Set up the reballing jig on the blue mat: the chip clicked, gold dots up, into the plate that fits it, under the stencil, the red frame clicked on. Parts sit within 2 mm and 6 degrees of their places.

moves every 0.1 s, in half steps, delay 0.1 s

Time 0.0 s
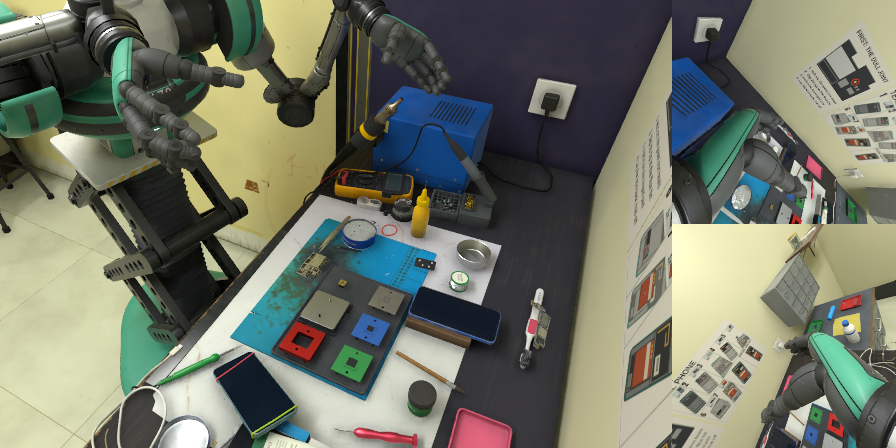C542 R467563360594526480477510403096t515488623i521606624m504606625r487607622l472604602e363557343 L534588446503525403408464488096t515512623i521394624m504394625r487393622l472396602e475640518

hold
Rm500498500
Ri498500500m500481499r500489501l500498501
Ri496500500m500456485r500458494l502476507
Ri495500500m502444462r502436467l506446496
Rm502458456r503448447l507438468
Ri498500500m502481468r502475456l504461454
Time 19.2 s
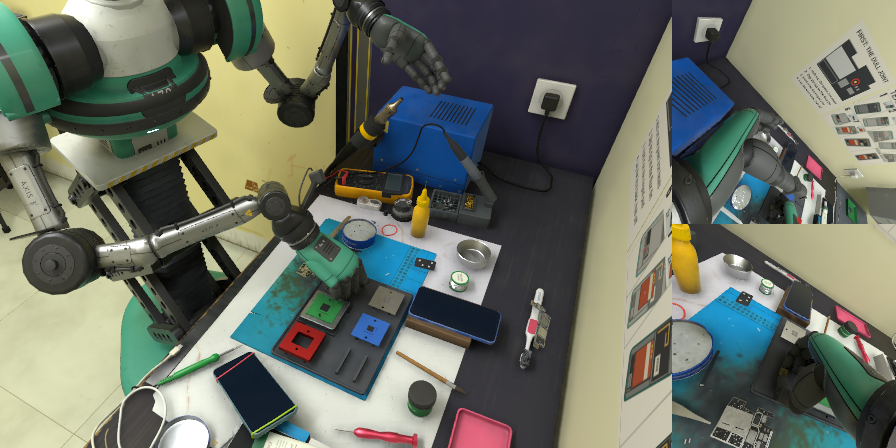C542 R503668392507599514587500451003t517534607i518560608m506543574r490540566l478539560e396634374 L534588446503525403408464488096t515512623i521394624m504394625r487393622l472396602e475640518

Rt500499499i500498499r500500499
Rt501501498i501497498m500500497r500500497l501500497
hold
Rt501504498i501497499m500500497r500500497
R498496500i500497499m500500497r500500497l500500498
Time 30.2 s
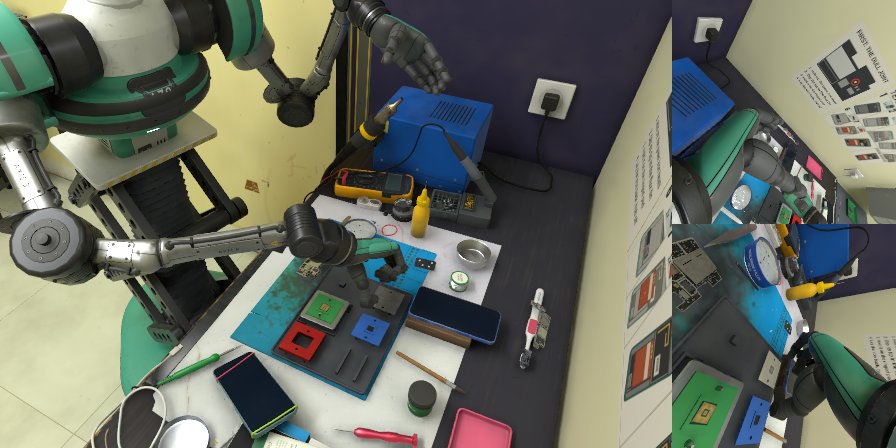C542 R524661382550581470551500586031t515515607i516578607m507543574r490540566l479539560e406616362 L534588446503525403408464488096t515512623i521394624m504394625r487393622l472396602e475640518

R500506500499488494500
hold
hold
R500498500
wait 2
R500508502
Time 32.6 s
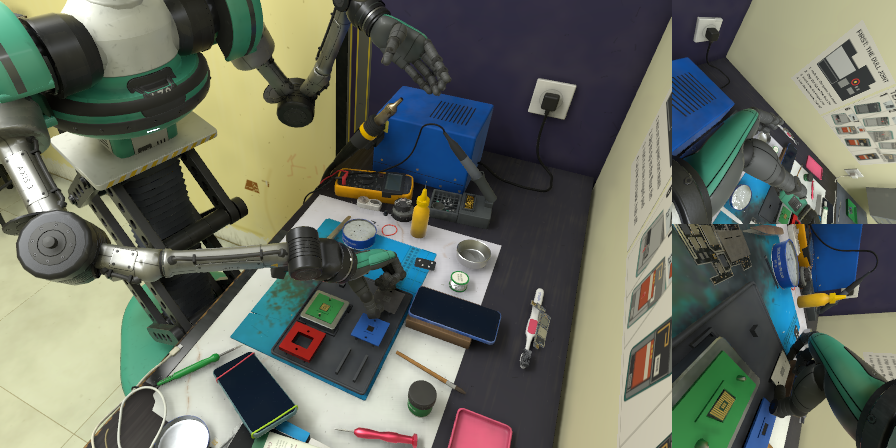C542 R524666382555579473544500590027t516518607i516576608m507544571r490540563l479539557e406618364 L534588446503525403408464488096t515512623i521394624m504394625r487393622l472396602e475640518

R476470496
R458474490m500500497r500500497l500500498
R438486484m500500497l500500498
R428496483
R425500481m500500497r500501498l500501498
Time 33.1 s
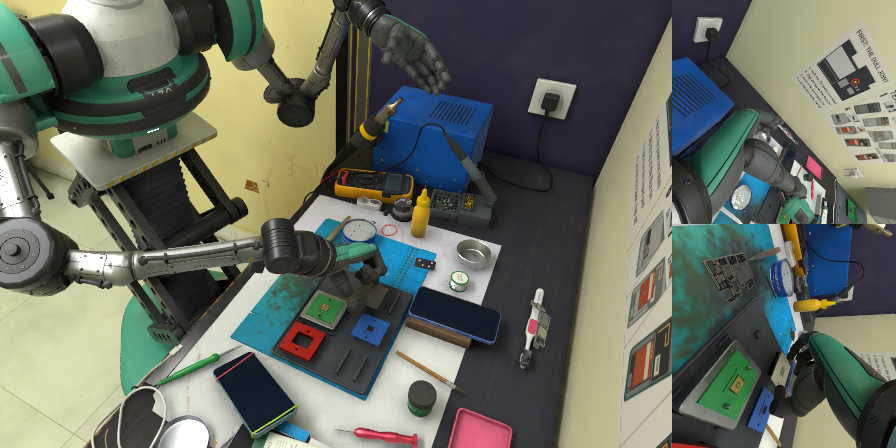C542 R512661379556579473545500590027t516518607i516576608m507544566r491540559l479540554e394617356 L534588446503525403407464488096t515512623i521394624m504394625r487393622l472396602e475640518

R430500482
R434500483
R447502486m500501499r499501499l500501499
R467504492
R484506496499498502500
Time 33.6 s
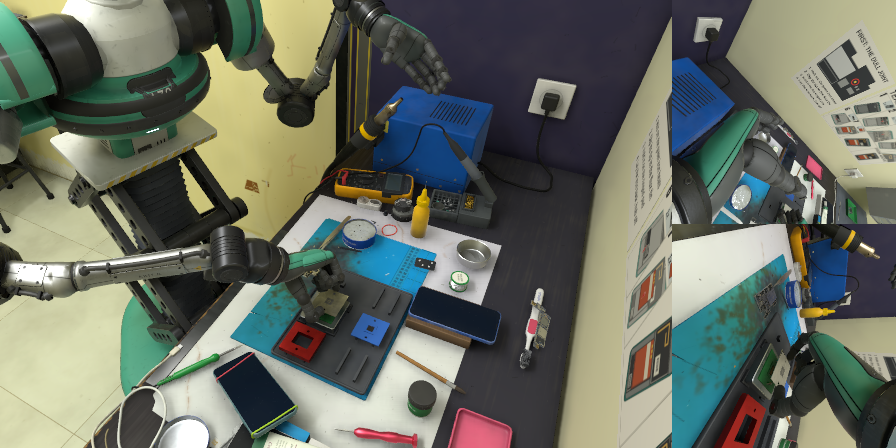C542 R498661376556579473545499590027t516518607i516576608m507544564r490541557l479541552e381616352 L534588446503525403407464488096t515512623i521394624m504394625r487393622l472396602e475640518

R496504499r500502499
R500502500500500500500
hold
R498498500
hold
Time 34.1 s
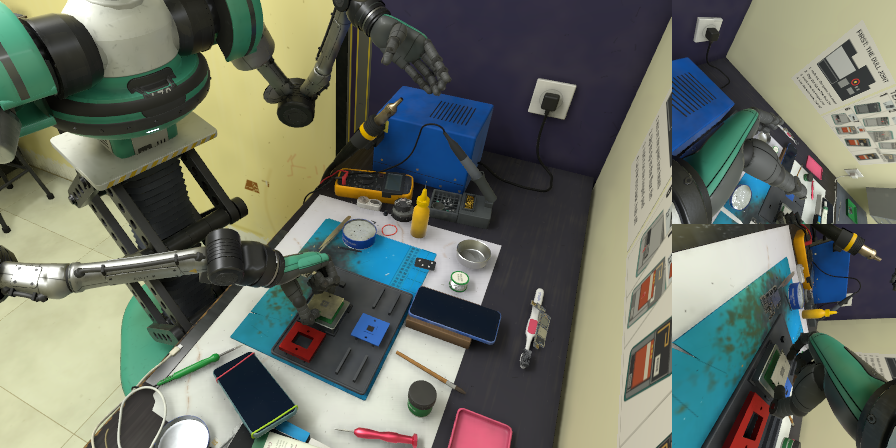C542 R497662376555579473544500590028t516518607i516576608m507545564r490543556l478541552e379616352 L534588446503525403408464488096t515512623i521394624m504394625r487393622l472396602e475640518

hold
hold
R502500500500500502500
R502502500503500503500
R502504500
R501506498
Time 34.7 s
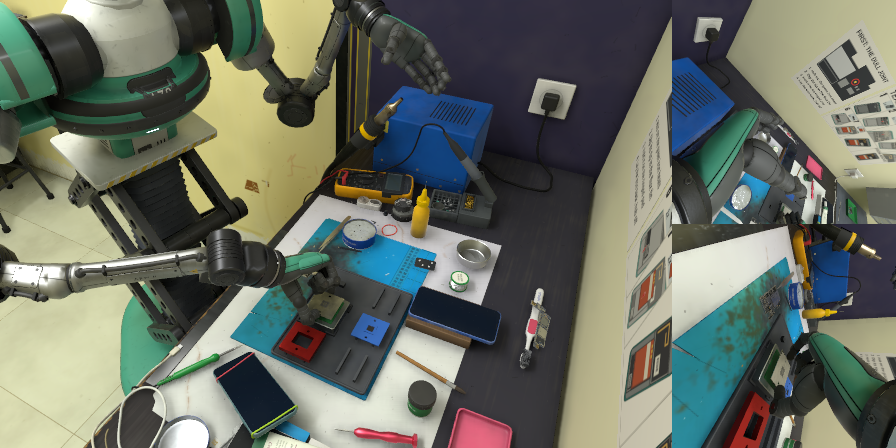C542 R497662375554580474544499590028t516518607i516576608m507545564r490543556l478541552e379616352 L534588446503525403408464488096t515512623i521394624m504394625r487393622l472396602e475640518

R500506500
R500504500
R500504500
hold
R500502500
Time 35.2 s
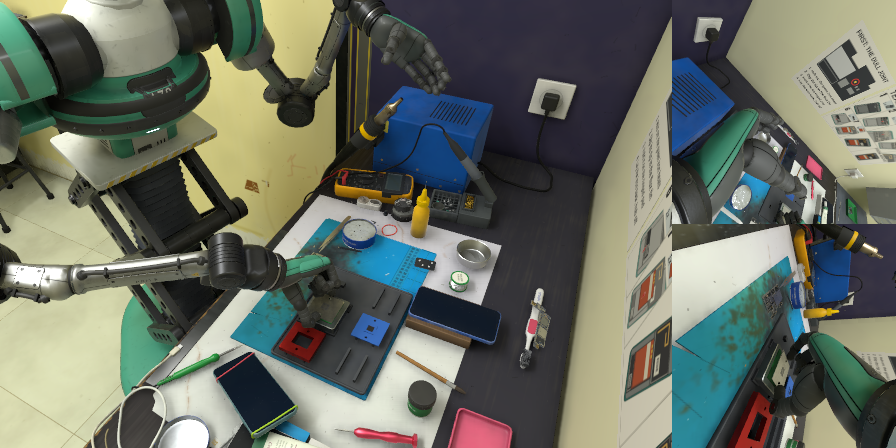C542 R497664375554580474544499590028t516518607i516576608m507545564r490543556l478541552e380617352 L534588446503525403408464488096t515512623i521394624m504394625r487393622l472396602e475640518

R500502500
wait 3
Rt500503499i501497499
Rt500501500i500499500
Rt500499500i500501500
Rt499498501i499502500
Rt499497501i499503501
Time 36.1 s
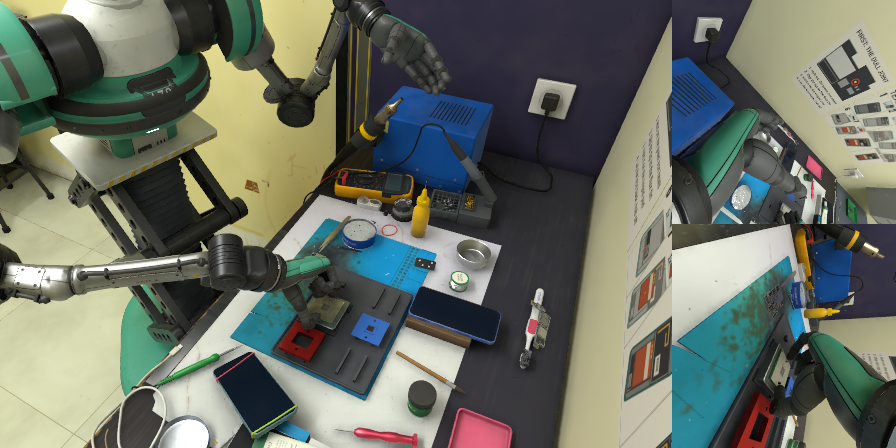C542 R497664375554580474544499590028t516517607i516576608m507545564r490543556l478541552e380617352 L534588446503525403408464488096t515512623i521394624m504394625r487393622l472396602e475640518

Rt499496503i499504503m500499504r500498503l500499502
Rt500497502m500499507r500499503l501497503
Rm500499507r500498507l500498505
R500496500m500500505r500499505
R500490500r500499504l500500503
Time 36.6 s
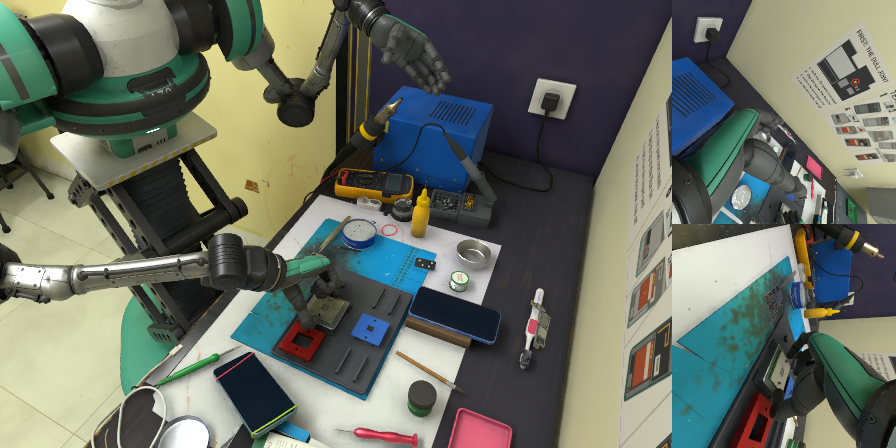C542 R497664375554580474544499590034t515513610i515581611m507543570r490541561l478539556e380617352 L534588446503525403408464488096t515512623i521394624m504394625r487393622l472396602e475640518

R494482493500500502500m500500502r500500502
R486476479r500500502l501500502
R478480460500500502500m500500502
R471490448500500502500
R468496444r500500501l500500501
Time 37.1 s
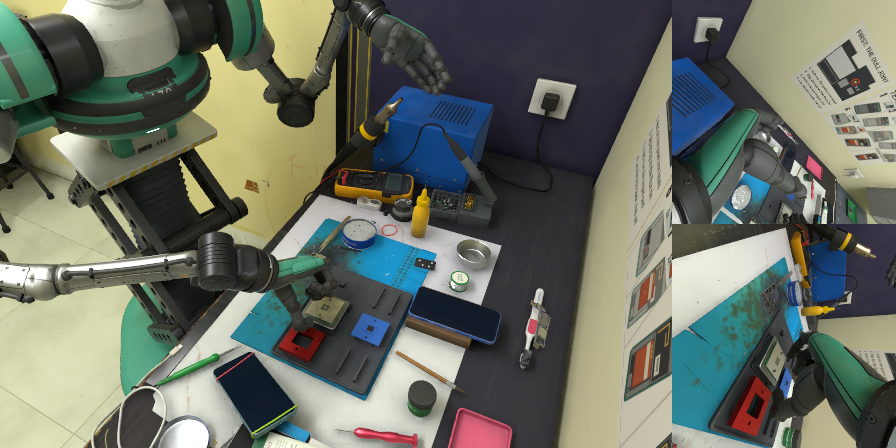C542 R494660370553581474544500590034t515513610i515581611m507543573r490541565l479539559e377614350 L534588446503525403408464488096t515512623i521394624m504394625r487393622l472396602e475640518

R468500446500500502500
R475504459
R486508477500500502500
R496508491
R499504496
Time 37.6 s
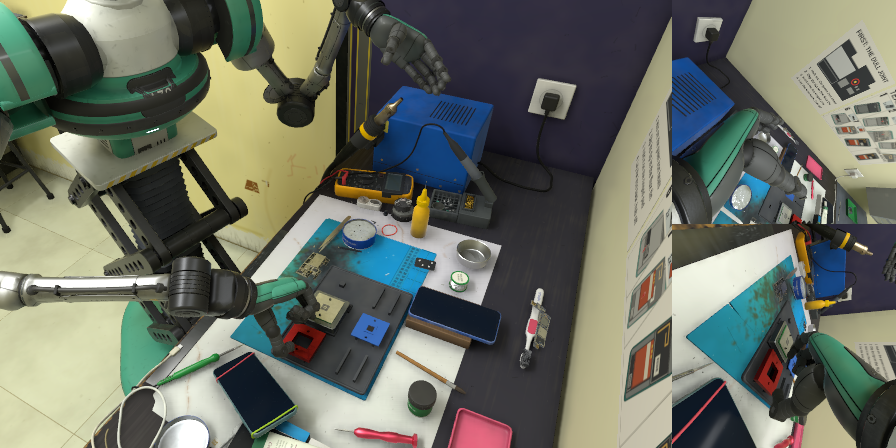C542 R487661359552581475544500590034t515513610i515581611m507543574r490541566l479539559e371612349 L534588446503525403408464488096t515512623i521394624m504394625r487393622l472396602e475640518

hold
hold
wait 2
R499506502
R499514502500502500500
R499518502e500500500
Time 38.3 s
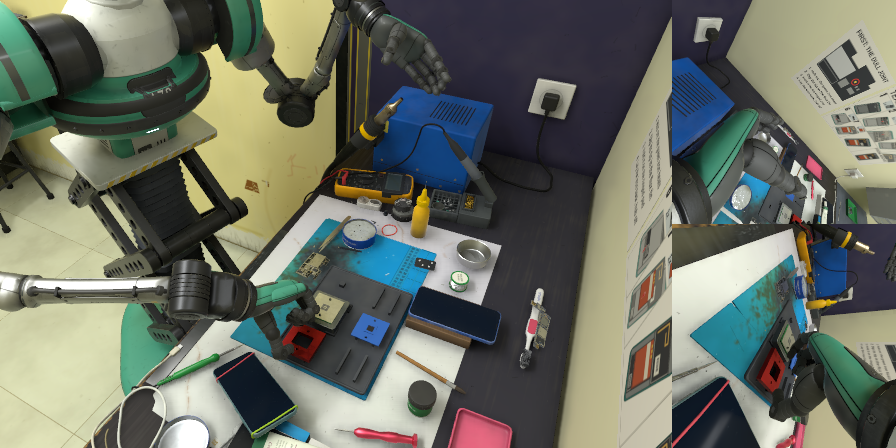C542 R487662359552582475544500590034t515513610i515581611m507543574r490541566l479539559e371613349 L534588446503525403408464488096t515512623i521394624m504394625r487393622l472396602e475640518

R500516500
hold
hold
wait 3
Rt501505497i501494497
Rt502511497i502489497
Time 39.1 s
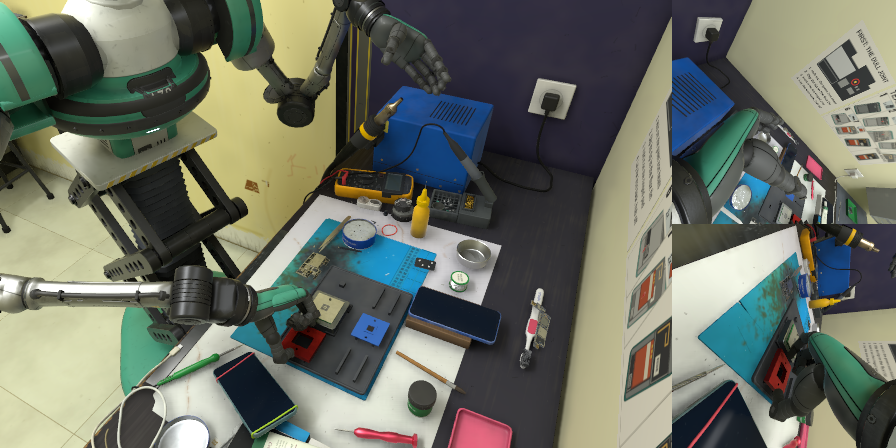C542 R487664359552582474545500589034t515513610i515581611m507543574r490541566l479539559e371613349 L534588446503525403408464488096t515512623i521394624m504394625r487393622l472396602e475640518

Rt502511497i502489497
Rt499502500i500499500
Rt499504499i500497499m500500497r500500497l501501498
Rt499505499i500496499
R500498500m500500497r500500497l501500497
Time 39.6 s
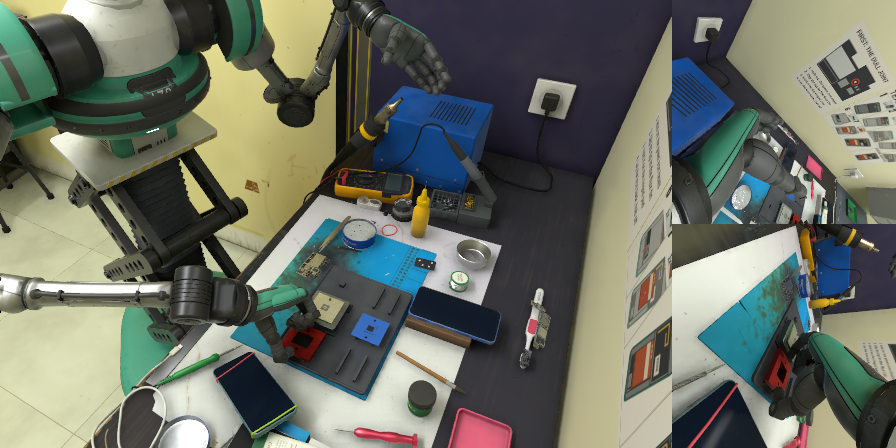C542 R487664359552582474545500589031t516515608i516578609m507543574r490541565l479539559e371613349 L534588446503525403408464488096t515512623i521394624m504394625r487393622l472396602e475640518

R500492500m500500497r500500497l500500497
R501482504m500500497r500500497
R504470509m500500497r500500497l500500498
R511472520m500500497r500500497l501501498
R519482534
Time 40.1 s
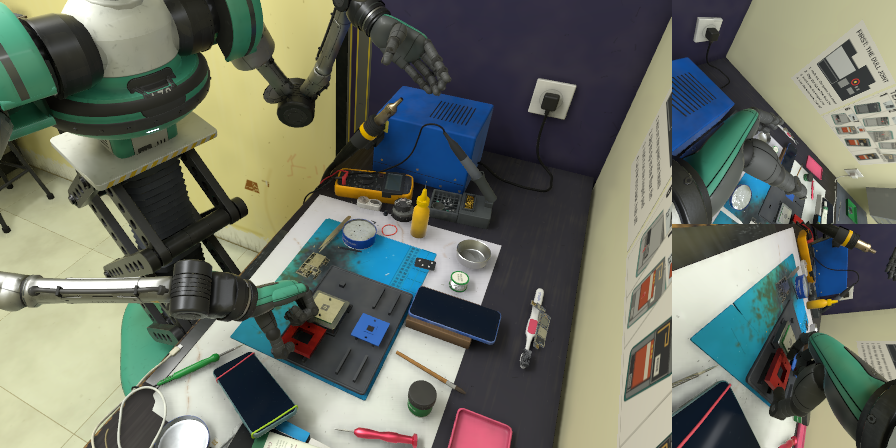C542 R488661360552582474545500589031t516515608i516578609m507544568r490541561l479539555e371612349 L534588446503525403408464488096t515512623i521394624m504394625r487393622l472396602e475640518

R523494544m500500497r500501497l500501498
R524498548
R524500546
R521500544m500501498r499501499l500501499
R517500535
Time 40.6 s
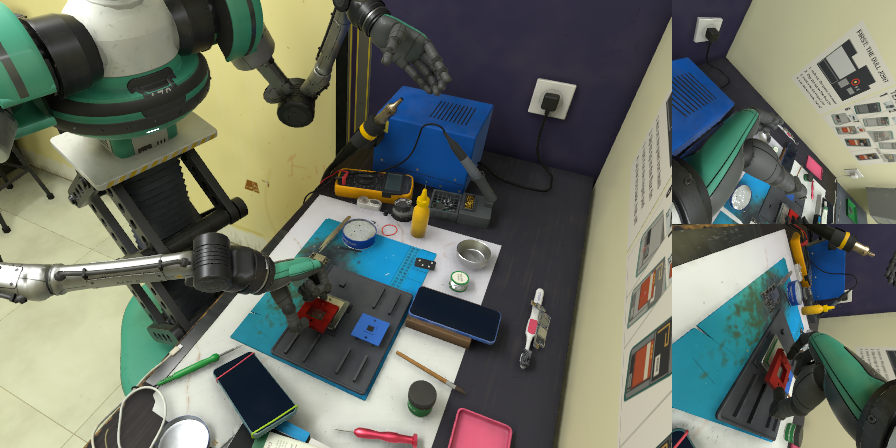C542 R493659371552582474545500589031t516515608i516578609m507544565r490541557l479541552e377614350 L534588446503525403408464488096t515512623i521394624m504394625r487393622l472396602e475640518

R511502520
R504504509m500501499r500501499
R500502502
hold
hold
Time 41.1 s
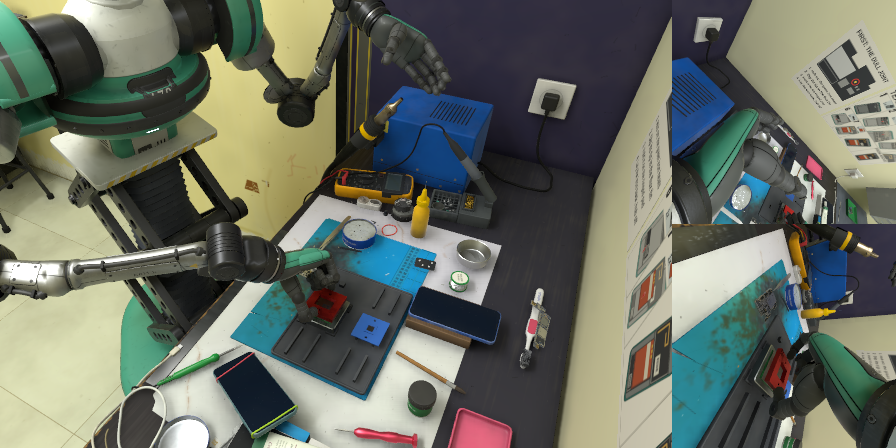C542 R496660376552582474545500589032t516515608i516578609m507545563r490543556l478542551e380615351 L534588446503525403408464488096t515512623i521394624m504394625r487393622l472396602e475640518

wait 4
R500500500
R498502500501498498500
R499504502
R498506500
R500506502
R500506500
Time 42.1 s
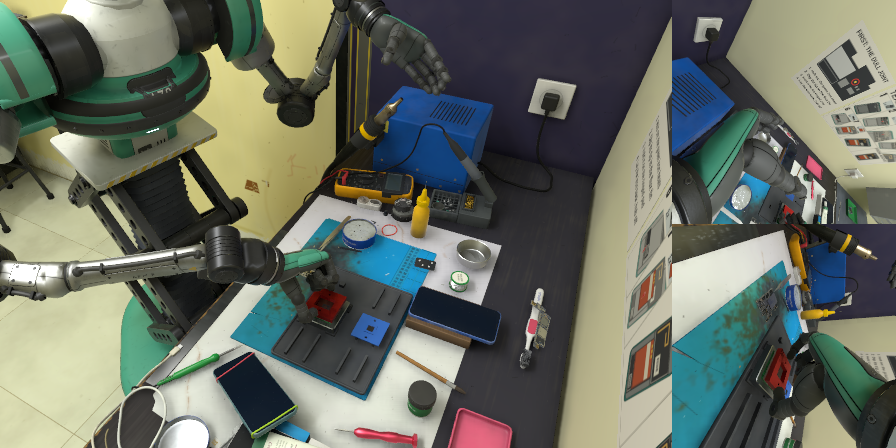C542 R496661376553581475544499590032t516515608i516578609m507545563r490543556l478542551e379616351 L534588446503525403408464488096t515512623i521394624m504394625r487393622l472396602e475640518

R500504500
hold
R500504500
hold
R500504500
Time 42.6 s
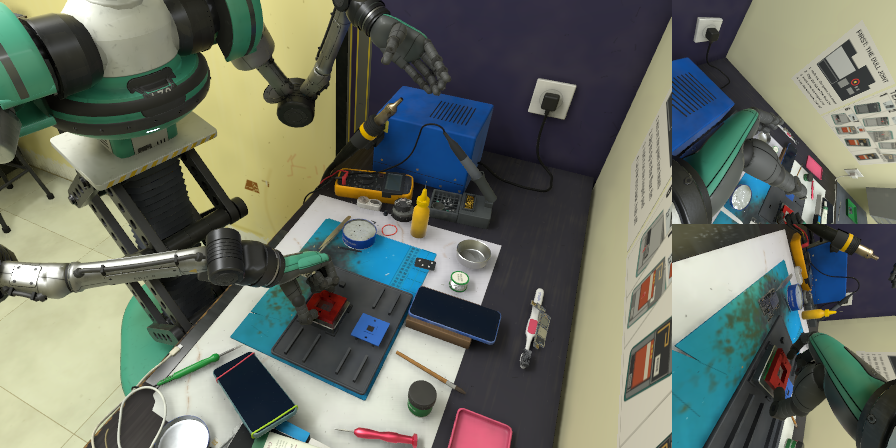C542 R496662376553581475544499590032t515515608i516578609m507545563r490543556l478542551e379616351 L534588446503525403407464488096t515512623i521394624m504394625r487393622l472396602e475640518

R500504500
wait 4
R500502500
R500500500
R500498500
hold
R500496500
hold
hold
R500498500t500502500i500497499
Rt499500500i500500499
Rt500499501i500501501
Rt499498502i499502503
Rt500496505i500504506m500500501r500500501l500500501
